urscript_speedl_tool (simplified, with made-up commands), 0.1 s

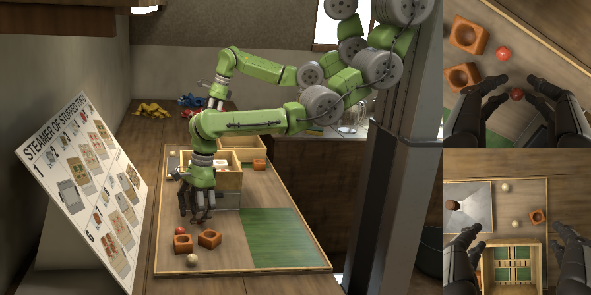R -34 427 1524, -29 96 -3, -11 0 99, 119, tips 18 -67 147, 18 67 147, -18 67 147, -18 -67 147. L -53 544 962, -11 99 -9, -60 0 80, 31, tips 19 24 147, 18 -23 146, -18 -23 146, -18 23 146. Base. Camera 1369, 1 34 94, 100 -4 0

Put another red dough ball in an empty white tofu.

right: speedl(in_tool([0.000, 0.000, 0.000, 0.00, 0.00, 0.00]), a=5)
right: rq_move(16)
right: set_thumb([0.000, 0.000, 0.000])
right: set_index([0.000, 0.000, 0.000])
right: set_middle([0.000, 0.000, 0.000])
right: set_ring([0.000, 0.000, 0.000])
left: speedl(in_tool([0.000, 0.000, 0.000, 0.00, 0.00, 0.00]), a=5)
left: rq_move(193)
left: set_thumb([0.000, 0.000, 0.000])
left: set_index([0.000, 0.000, 0.000])
left: set_middle([0.000, 0.000, 0.000])
left: set_ring([0.000, 0.000, 0.000])
set_base([0.000, 0.000, 0.00])
